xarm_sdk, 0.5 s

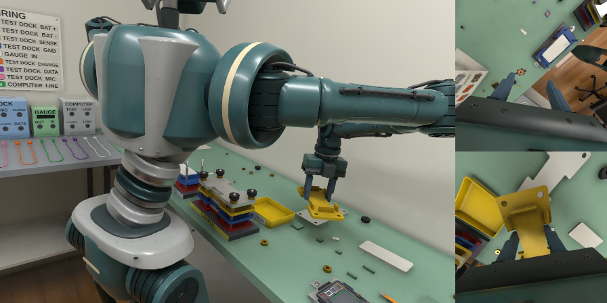R 400 -246 927, 1 0 -100, 62 -78 1, 52. L 401 310 1129, 1 0 -100, -96 -26 -1, 65. Base. Camera -390 -486 1269, 77 57 -29, 61 -78 11
right.set_servo_cartesian([400.5, -245.7, 927.4, 179.7, -0.5, 38.3])
right.set_gripper_position(398)
left.set_servo_cartesian([400.5, 309.5, 1129.3, -179.7, 0.0, -74.7])
left.set_gripper_position(499)
base.move(0.0, 0.0, 0.0)

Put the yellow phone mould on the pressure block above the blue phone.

right.set_servo_cartesian([385.4, -201.7, 922.5, 180.0, -0.1, 59.9])
right.set_gripper_position(323)
left.set_servo_cartesian([400.5, 309.6, 1128.9, -179.7, 0.0, -74.7])
base.move(0.0, 0.2, 0.0)
